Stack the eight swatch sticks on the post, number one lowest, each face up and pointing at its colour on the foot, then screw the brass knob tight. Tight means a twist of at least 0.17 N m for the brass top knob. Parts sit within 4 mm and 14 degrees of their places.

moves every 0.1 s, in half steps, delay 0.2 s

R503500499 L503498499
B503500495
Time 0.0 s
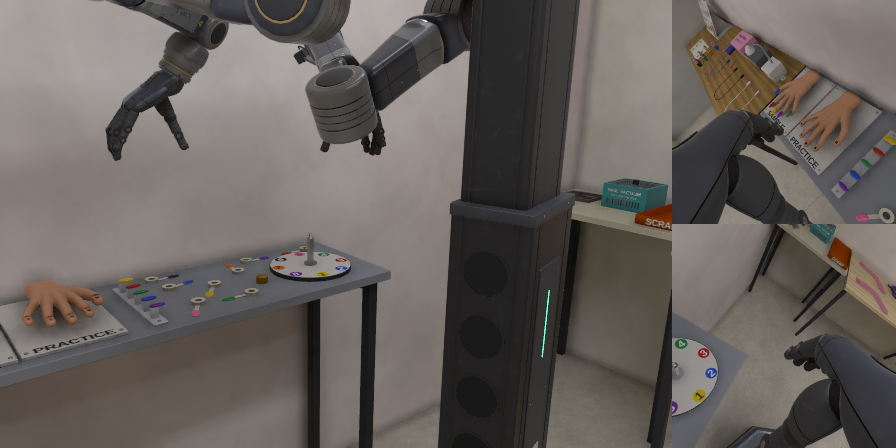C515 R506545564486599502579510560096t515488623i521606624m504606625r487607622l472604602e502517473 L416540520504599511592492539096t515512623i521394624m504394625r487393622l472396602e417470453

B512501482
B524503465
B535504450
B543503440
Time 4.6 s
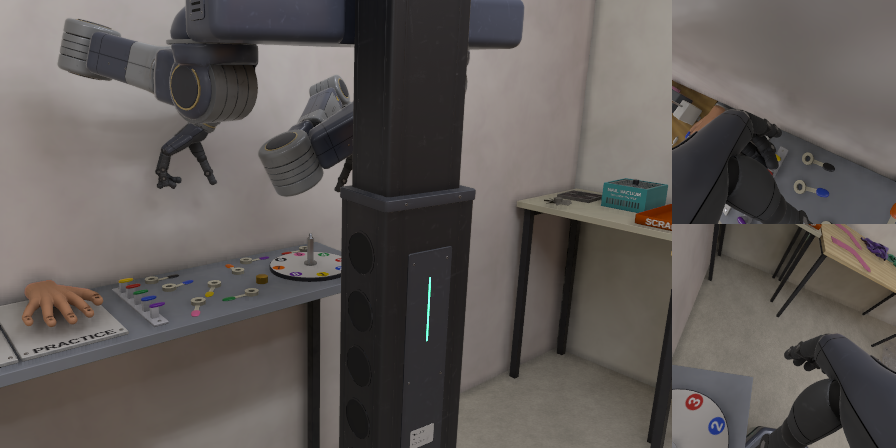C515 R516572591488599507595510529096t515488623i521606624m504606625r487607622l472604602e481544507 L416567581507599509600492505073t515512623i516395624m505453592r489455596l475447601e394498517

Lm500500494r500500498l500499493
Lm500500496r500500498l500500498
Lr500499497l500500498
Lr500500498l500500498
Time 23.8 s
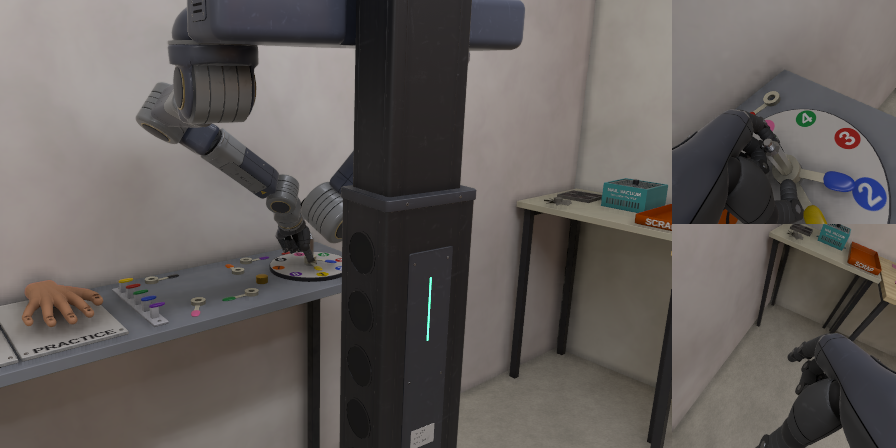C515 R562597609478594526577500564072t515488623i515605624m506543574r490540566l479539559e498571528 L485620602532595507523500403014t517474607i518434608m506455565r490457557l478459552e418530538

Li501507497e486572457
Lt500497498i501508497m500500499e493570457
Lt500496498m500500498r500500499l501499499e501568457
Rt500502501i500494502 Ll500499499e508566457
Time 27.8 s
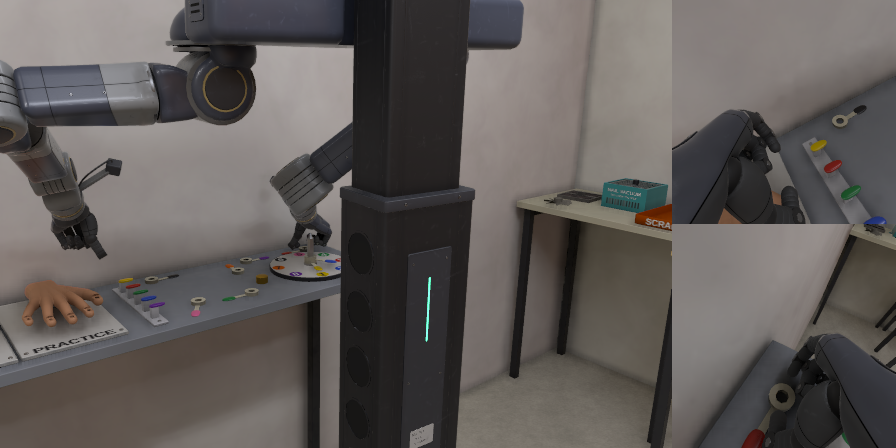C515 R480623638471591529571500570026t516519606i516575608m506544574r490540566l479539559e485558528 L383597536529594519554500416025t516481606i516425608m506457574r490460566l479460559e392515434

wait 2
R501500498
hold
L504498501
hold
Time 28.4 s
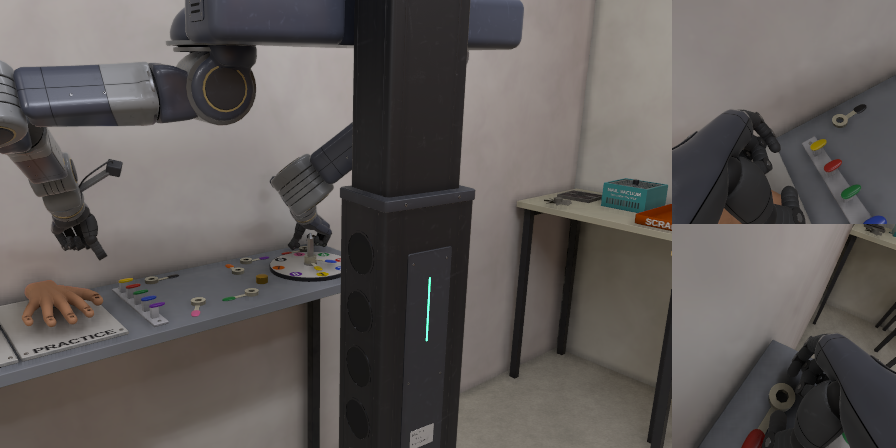C515 R479622638471591529571500570026t516519606i516575608m506544574r490540566l479539559e485558528 L383596536529594519554500416025t516481606i516425608m506457574r490460566l479460559e392515434

hold
hold
R504506501t501505500i501495500
R506514502
R503514502i500495500
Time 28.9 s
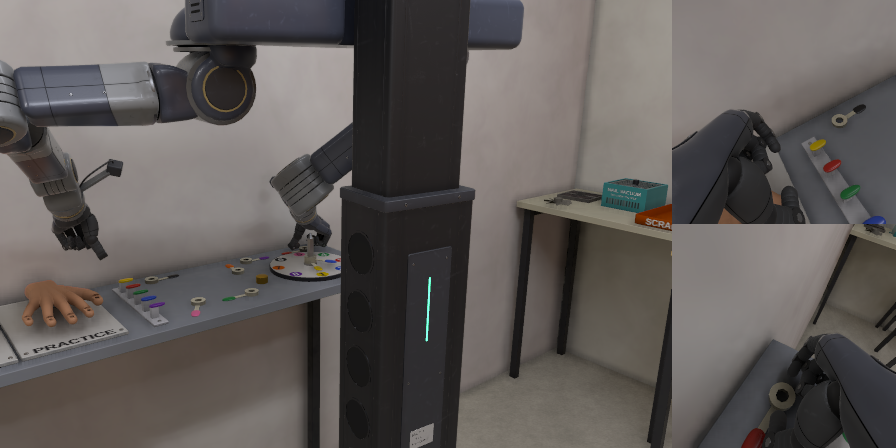C515 R480623638471591529571500570022t517521606i517572608m506544574r490540566l479539559e485558528 L383596536529594519553500415025t516481606i516425608m506457574r490460566l479460559e392515434

R502510501i500495500
R503506499i500495500
Rt500502500i501495500
Rt500503500i500500501
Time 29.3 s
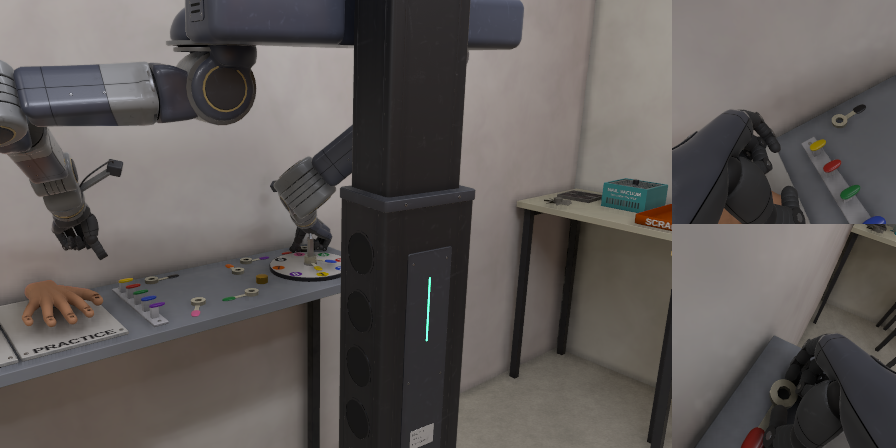C515 R480625638471591529571500570017t517524606i517567608m506544574r490540566l479539559e486559529 L383596536529594519553500415025t516481606i516425608m506457574r490460566l479460559e392515434

Rt499501499i500499499
Rt500503499i501496498m500500498r500500498l500500498
Rt500506498i501492497m500500497r500500497l501500497
R503494499i501492497m500500497r500500497
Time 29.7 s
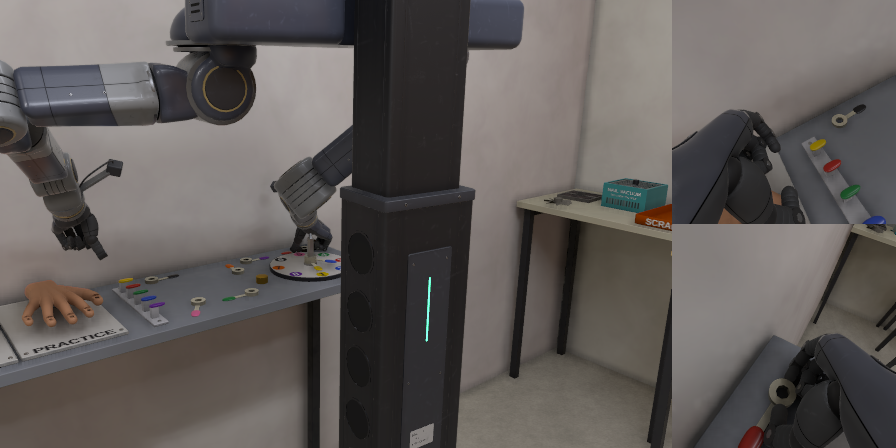C515 R480626638471591529571500570015t517525606i517566608m506544574r490540566l479539559e486559529 L383596536529594519553500416025t516481606i516425608m506457574r490460566l479460559e392515434

R503490499t500507498i501491497m500500497r500500497l501501497
R501484498500492500500m500500497r500500497e491488496
R503478499500482500500t500508497m500500497r500500497l500500498
R504476498500472500500m500500497r500500497l500500498
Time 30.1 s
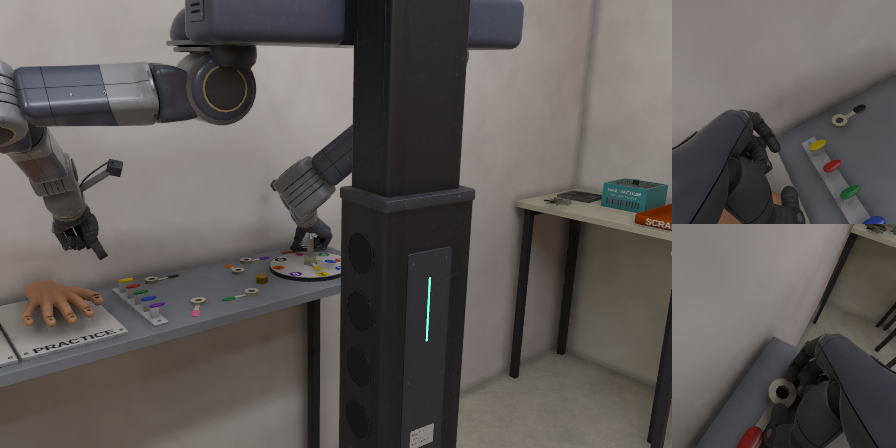C515 R480624638471592528570500572014t517526607i517566608m506544570r490540562l479540555e485558528 L383596536529594519553500416025t516481606i516425608m506457574r490460566l479460559e392515434

R505476496500464500500
R506476495500462500500m500500497r500501497l500501498
R506478495502460501500
R503478495502460501500m500500497l500501498
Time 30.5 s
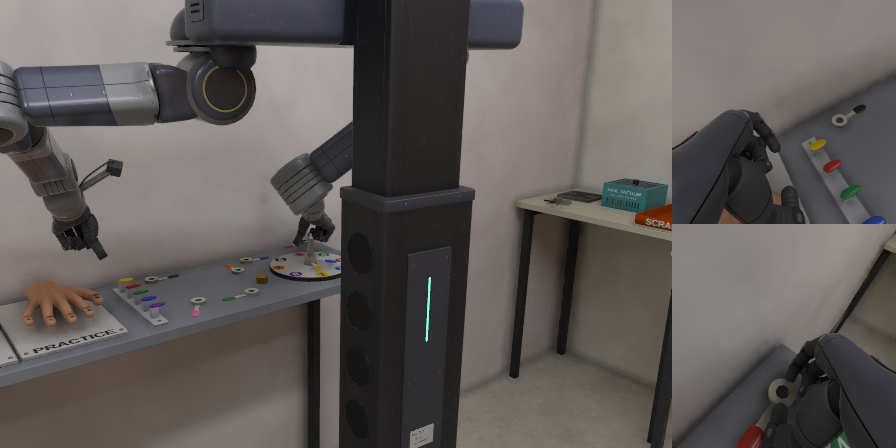C515 R480619637465592520550500586014t517526607i517566608m506544567r490540559l479540553e486559526 L383596536529594519553500415025t516481606i516425608m506457574r490460566l479460559e392515434

R505478493500460500500r499501499
R504478491500460500500
R502478489500460500500m500501498l500501499
R502478489499460502500m500501499r500501499
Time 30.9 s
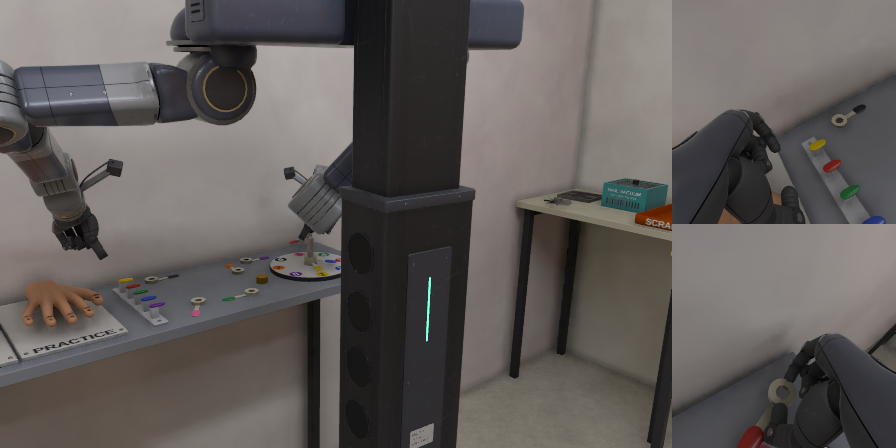C515 R481614635461592509523500597014t517526607i517566608m506544564r490541557l478541551e495568527 L383596536529594519553500415025t516481606i516425608m506457574r490460566l479460559e392515434

R504480488501460503500
R505482486501460503500
R505482486500462500500
R505484486500462500500
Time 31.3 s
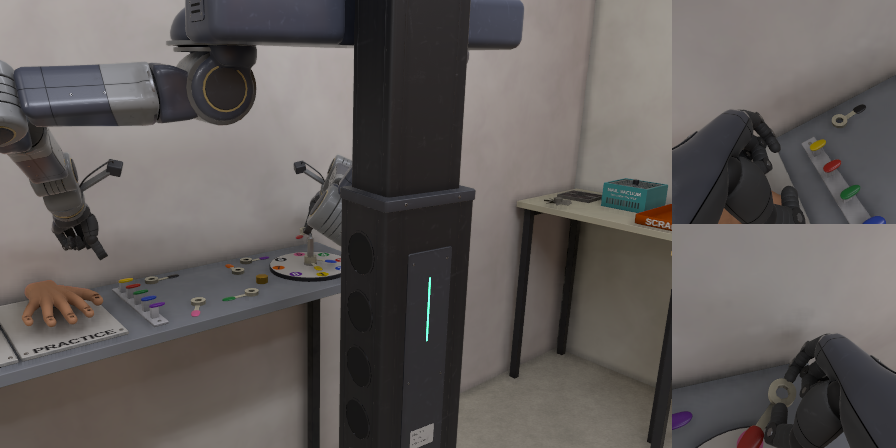C515 R481609632460591496489500599015t517526607i517566608m506545563r490542556l478542551e503574531 L383596536529594519553500416025t516481606i516425608m506457574r490460566l479460559e392515434

R504484483499462502500
R504484483499460502500e502498533
R504484483500460500500e498494535
R504486483500462500500e498494535
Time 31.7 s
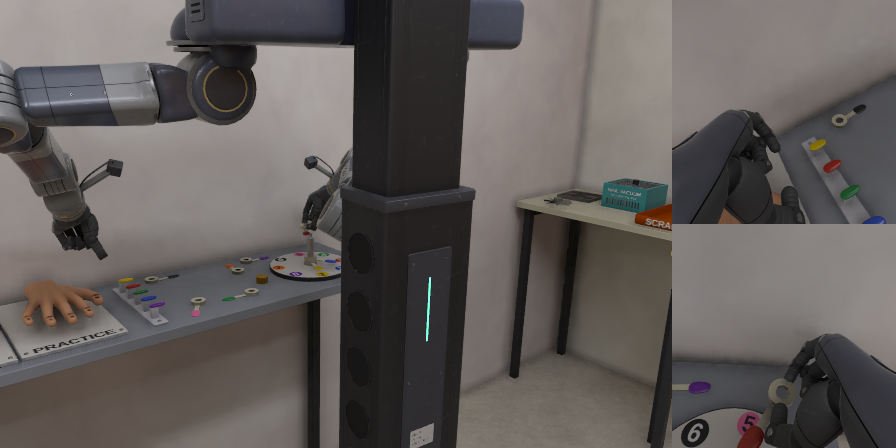C515 R481606628462591485464500593015t517526607i517566608m506545563r490542556l478542551e505576537 L383596536529594519553500416025t516481606i516425608m506457574r490460566l479460559e392515434

R504488483499462502500
R504486483499460502500
R505486482500460500500
R504488481500462500500
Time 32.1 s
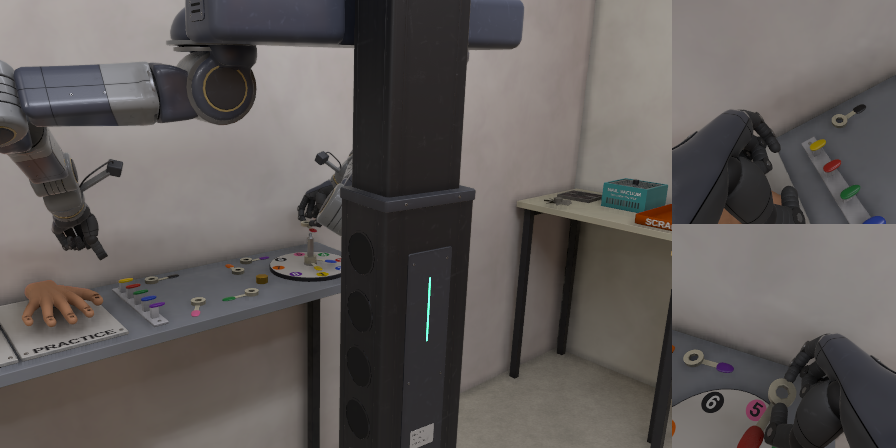C515 R482604624468591475438500578015t517526607i517566608m506545563r490542556l478542551e505574545 L383597536529594519553500416025t516481606i516425608m506457574r490460566l479460559e392515434

R504490481500462500500
R504490481499462502500
R502490480499462502500
R503490478500462500500
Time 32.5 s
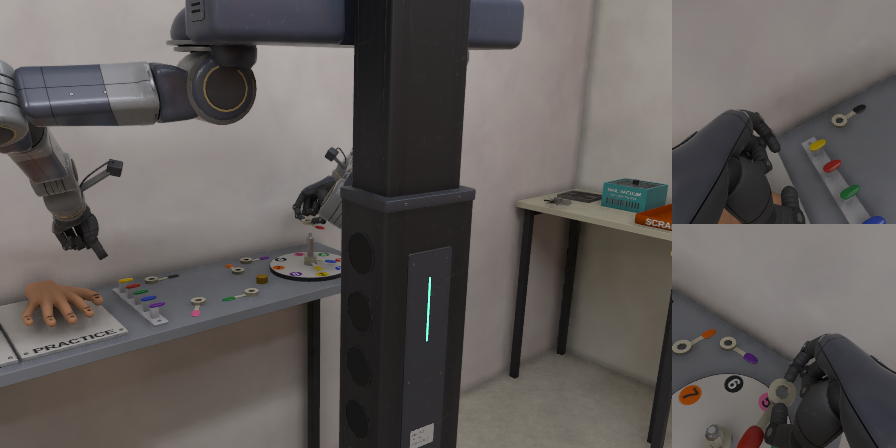C515 R483601619478591466416500554015t517526607i517566608m506545563r490542556l478542551e506573552 L383596536529594519553500416025t516481606i516425608m506457574r490460566l479460559e392515434

R505490479500462500500
R505492479500460500500
R502494480500462500500e496488524
R502494482500470500500
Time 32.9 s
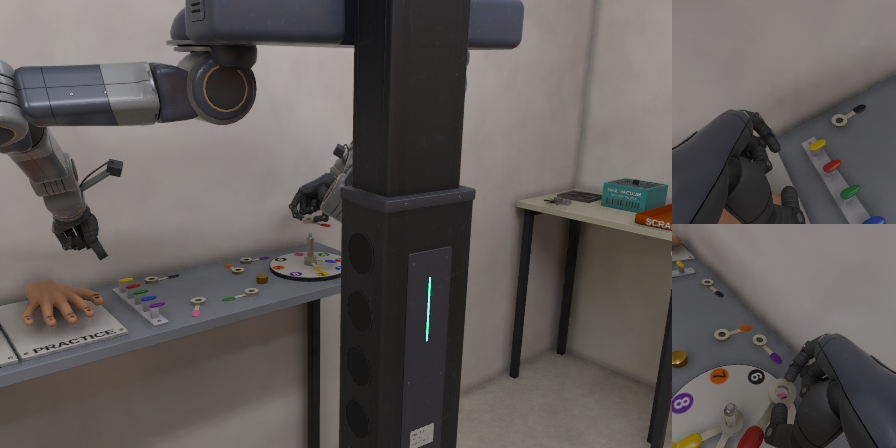C515 R483599614489592461404500527015t517526607i517566608m506545563r490542556l478542551e507572557 L383596536529594519553500416025t516481606i516425608m506457574r490460566l479460559e392515434

R502494487500478500500
R504494491500482500500e517504514
R504496491500480500500e554522517
R503498485499476502500e582530522
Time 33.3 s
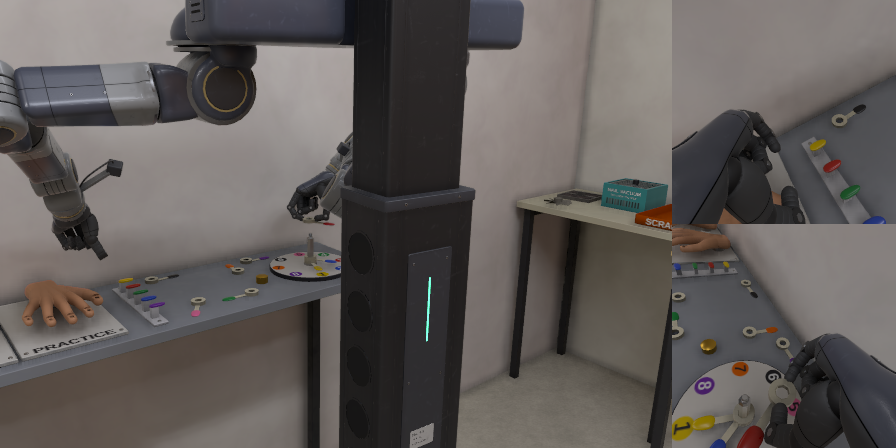C515 R484598612495592460401500512015t517526607i517566608m506545563r490542556l478542551e508571560 L383596536529594519553500416025t516481606i516425608m506457574r490460566l479460559e392515434

R502498480499470502500e584522526
R503498475499466502500e576510531
R501500474498462499500e567502534
R501504474500462500500e555494536
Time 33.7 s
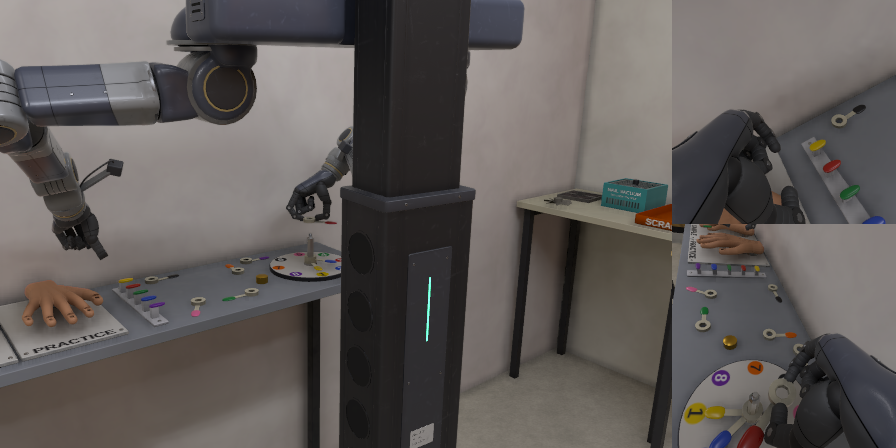C515 R484598608504592460401500489015t517526607i517566608m506545563r490542556l478542551e525576565 L383596536529594519553500416025t516481606i516425608m506457574r490460566l479460559e392515434

R503504475499462502500e545488533
R503508478499460502500e533484533
R502514482500460500500e521482534
R501514488500466500500e511482530
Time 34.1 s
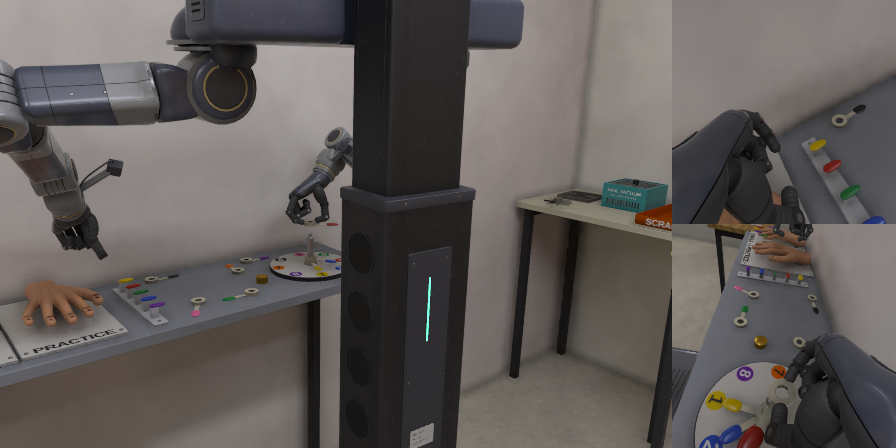C515 R485599603516591463408500461015t517526607i517566608m506545563r490542556l478542551e535574572 L383596536529594519553500416025t516481606i516425608m506457574r490460566l479460559e392515434

R502512494500474500500e504484522
R502508497500484500500e500488514
hold
hold
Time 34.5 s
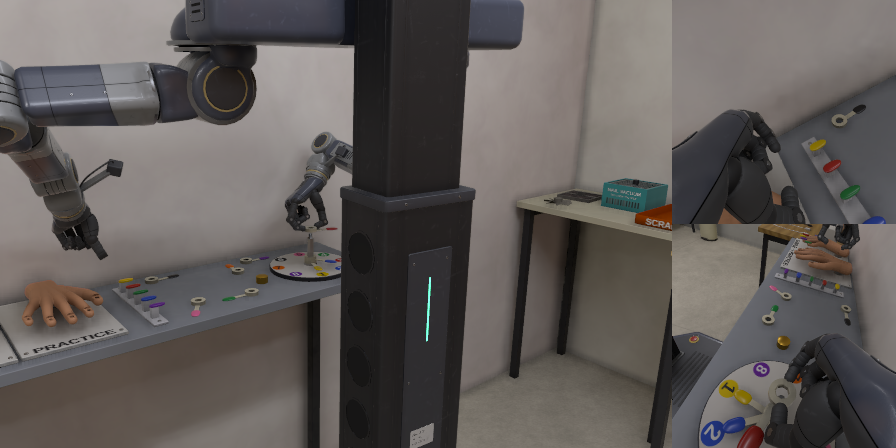C515 R485602602524591467418500443015t517526607i517566608m506545563r490542556l478542551e537570577 L383596536529594519553500415025t516481606i516425608m506457574r490460566l479460559e392515434

hold
R502502501
R501506503500498500500e503492509
R499510502e506492512
R502512501e507496507
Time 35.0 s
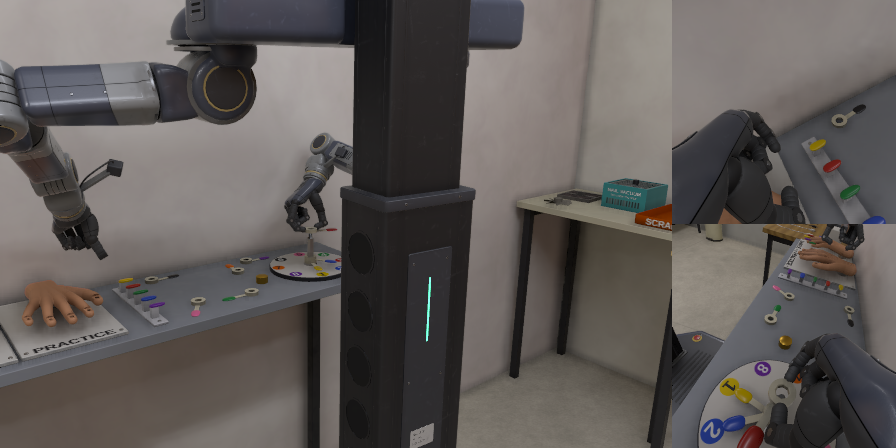C515 R485603602524591467418500442015t517526607i517566608m506545563r490542556l478542551e537570578 L383596536529594519553500416025t516481606i516425608m506457574r490460566l479460559e392515434

R503518499
R503520499
R501522498
R501522498
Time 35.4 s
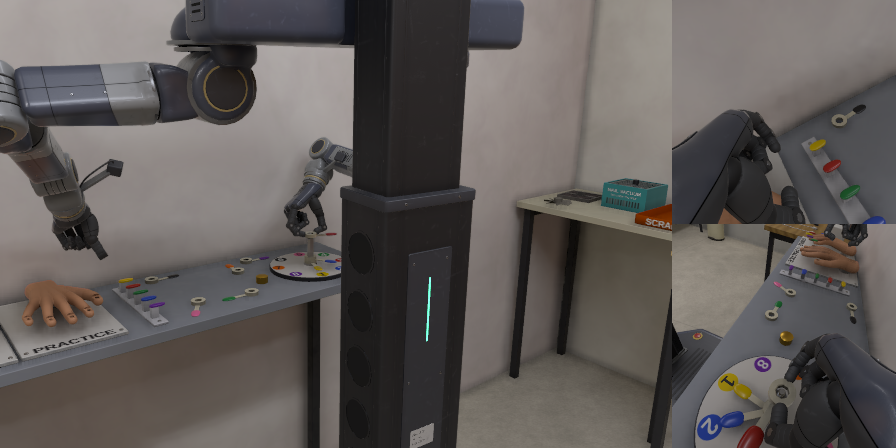C515 R485606602524591467419500442015t517526607i517566608m506545563r490542556l478542551e538570578 L383596536529594519553500416025t516481606i516425608m506457574r490460566l479460559e392515434

R501520498
R501520498
R501526498
R501530498
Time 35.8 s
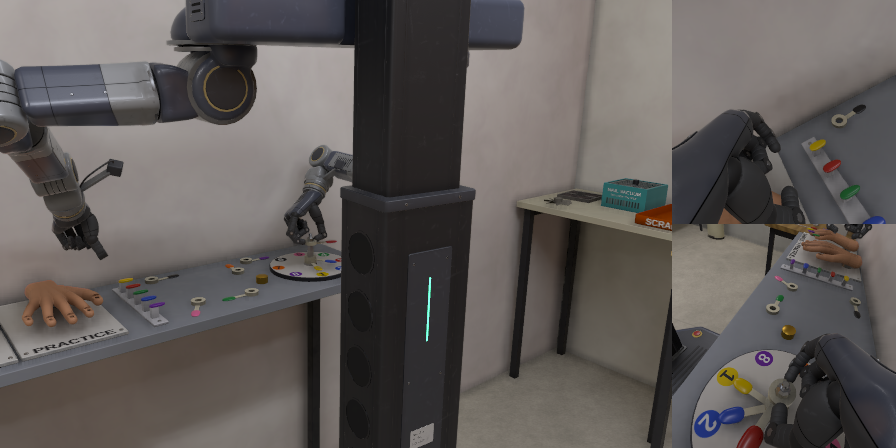C515 R485611602524591467419500442015t517526607i517566608m506545563r490542556l478542551e538570578 L383596536529594519553500416025t516481606i516425608m506457574r490460566l479460559e392515434

R501528498
R501520498
R503510499
hold
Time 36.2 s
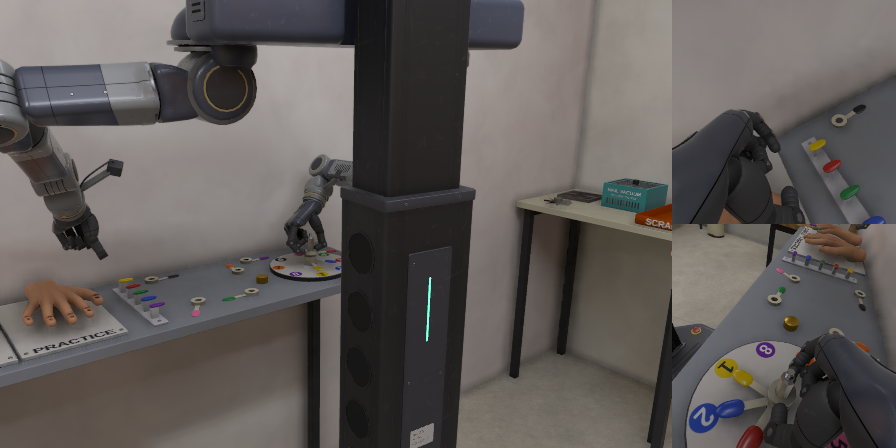C515 R485617602524591467419500442015t517526607i517566608m506545563r490542556l478542551e538570577 L383596536529594519553500416025t516481606i516425608m506457574r490460566l479460559e392515434

hold
hold
hold
hold
hold
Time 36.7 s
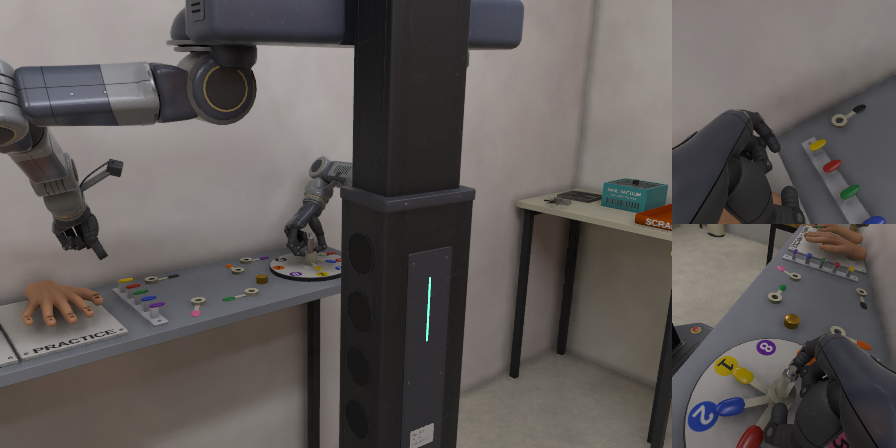C515 R485617602524591467419500442014t517526607i517566608m506545563r490542556l478542551e538570577 L383596536529594519553500416025t516481606i516425608m506457574r490460566l479460559e392515434

hold
Rt501504498i501495498
R503500499t501500500i500499500
Rt500498500i500501500
Rt499497500i500503500
R503490499t499495501i500504500
R503478499t499493500i499508499m500499503r500499502l500499501
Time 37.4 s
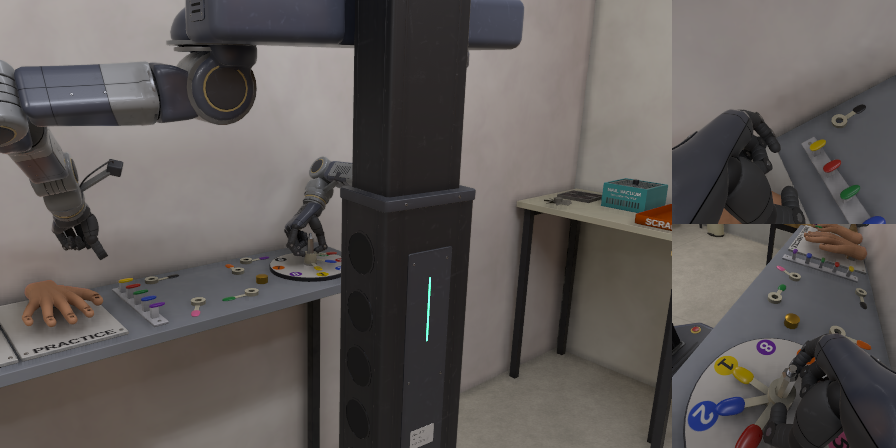C515 R485618602524591467419500442017t518524607i517568608m506545563r490542556l478542551e538570577 L383596536529594519553500416025t516481606i516425608m506457574r490460566l479460559e392515434

R501456498502504501500t499496499m500499507r500497503l501497503
R499440494502510501500t499498499i499504499m500498507r500499506l501498505
R484436470502516501500m500499507r500499504
R466440443502520501500m500500505r500500503l500500502
